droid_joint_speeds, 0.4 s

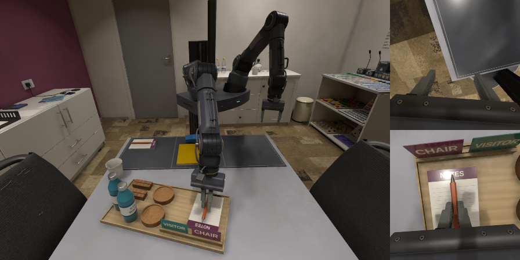R joints 22 74 -27 42 4 42 21, 618 -534 45, 16 -20 -97, -76 -64 0, 11. L joints -25 52 -10 107 -22 30 -16, 427 68 133, 0 0 -100, -82 -57 0, 76. Torso joints 590. Base. Camera 982 -809 581, -74 49 -46, 56 83 -3

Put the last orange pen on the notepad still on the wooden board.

[0.01, 0.06, -0.01, -0.06, 0.00, 0.00, 0.03, 0.54, 0.00, 0.00, 0.00, 0.00, 0.00, 0.00, 0.00, 0.31, 0.000, 0.000, 0.000, 0.000]
